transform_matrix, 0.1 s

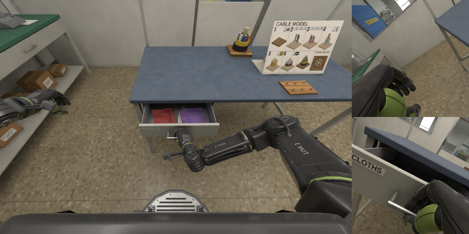R 426 -2 705, 35 26 -90, 93 2 36, 6, tips 15 39 124, 20 61 125, 4 60 124, -12 59 121, -28 60 109. L 455 457 918, 30 5 -95, -94 -16 -30, 25, tips 15 -27 124, 21 -67 125, 4 -67 125, -13 -68 121, -27 -70 109. Base. Head 0 52. Camera 96 2 1313, 62 0 -79, 0 -100 0
right matrix: -0.111 0.931 0.348 0.426 0.967 0.019 0.256 -0.002 0.232 0.365 -0.902 0.705; gripper: 0.006; thumb: 0.015 0.039 0.124; index: 0.020 0.061 0.125; middle: 0.004 0.060 0.124; ring: -0.012 0.059 0.121; little: -0.028 0.060 0.109
left matrix: 0.169 -0.939 0.301 0.455 -0.986 -0.161 0.051 0.457 0.001 -0.305 -0.952 0.918; gripper: 0.025; thumb: 0.015 -0.027 0.124; index: 0.021 -0.067 0.125; middle: 0.004 -0.067 0.125; ring: -0.013 -0.068 0.121; little: -0.027 -0.070 0.109
base: 0.000 0.000 0.000
head: -0.002 0.907

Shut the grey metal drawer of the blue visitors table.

right matrix: -0.108 0.929 0.353 0.445 0.967 0.016 0.255 -0.003 0.231 0.369 -0.900 0.706; gripper: 0.000; thumb: 0.016 0.050 0.120; index: 0.021 0.058 0.124; middle: 0.004 0.059 0.124; ring: -0.013 0.058 0.121; little: -0.029 0.058 0.109
left matrix: 0.169 -0.939 0.299 0.455 -0.986 -0.161 0.051 0.457 0.000 -0.303 -0.953 0.918; ring: -0.013 -0.067 0.121
head: -0.002 0.905
